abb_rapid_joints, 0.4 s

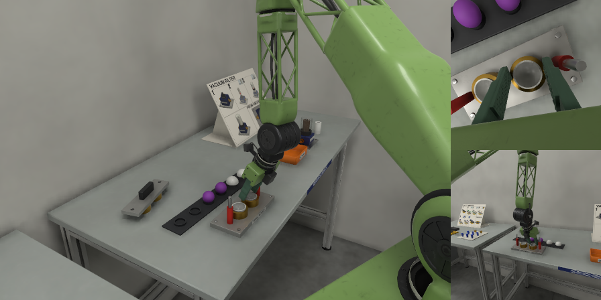R joints 13 52 137 -21 -33 -8, 687 -94 44, 40 11 -91, 27 -96 0, 49. Torso joints 816. Camera -52 465 611, 77 -49 -41, -54 -84 0
MoveAbsJ [12.8,51.8,137.2,-21.4,-32.6,-8.3], vmax, fine, tool0;
g_MoveTo 48.7;
Set_torso [815.6];

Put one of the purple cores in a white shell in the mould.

MoveAbsJ [9.9,48.6,135.7,-22.9,-28.3,-4.3], vmax, fine, tool0;
